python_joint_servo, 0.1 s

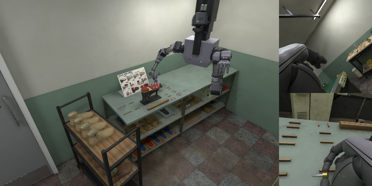R joints -51 52 72 124 -58 -106, -47 -473 37, -34 25 -91, 65 76 -3, 3, tips 15 33 109, 22 57 110, 5 44 66, -12 41 59, -28 39 53. L joints 44 12 138 1 -105 0, 513 339 673, 63 20 -75, -77 -1 -64, 96, tips 15 12 123, 26 -105 124, 5 -106 125, -16 -106 122, -40 -102 103. Torso joints 658. Base. Camera 1676 587 1232, -65 -54 -54, -63 78 -3
right.servo_j([-0.886, 0.911, 1.259, 2.166, -1.013, -1.845])
right.gripper.move(0.003)
right.move_thumb(0.015, 0.033, 0.109)
right.move_index(0.022, 0.057, 0.110)
right.move_middle(0.005, 0.044, 0.066)
right.move_ring(-0.012, 0.041, 0.059)
right.move_little(-0.028, 0.039, 0.053)
left.servo_j([0.766, 0.216, 2.409, 0.010, -1.834, 0.005])
left.gripper.move(0.096)
left.move_thumb(0.015, 0.012, 0.123)
left.move_index(0.026, -0.105, 0.124)
left.move_middle(0.005, -0.106, 0.125)
left.move_ring(-0.016, -0.106, 0.122)
left.move_little(-0.040, -0.102, 0.103)
torso.move(0.658)
base.move(0.000, 0.000, 0.000)

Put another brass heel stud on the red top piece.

right.servo_j([-0.855, 0.971, 1.299, 2.151, -1.076, -1.898])
right.gripper.move(0.000)
right.move_thumb(0.016, 0.035, 0.108)
right.move_index(0.022, 0.055, 0.108)
right.move_middle(0.005, 0.044, 0.067)
right.move_little(-0.028, 0.038, 0.055)
